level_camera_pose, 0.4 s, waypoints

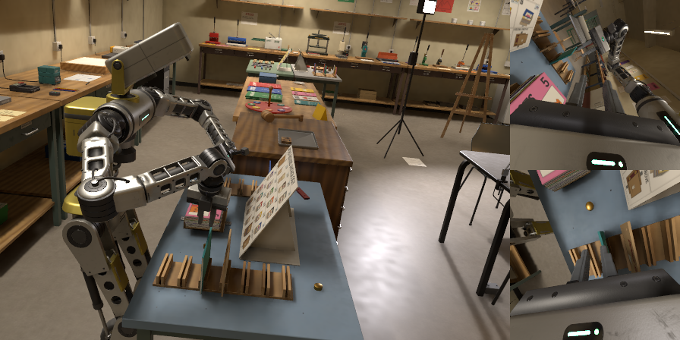R -83 580 1117, -6 95 30, 99 10 -13, 20. L -79 529 1412, -10 -1 -99, -57 -82 7, 30. Base. Camera 742, 3 35 94, 100 -10 0
R479645529494595530599510487020 L480632603490499401443418507030 B500500500

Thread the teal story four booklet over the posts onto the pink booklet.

R482647525500598518600501496020
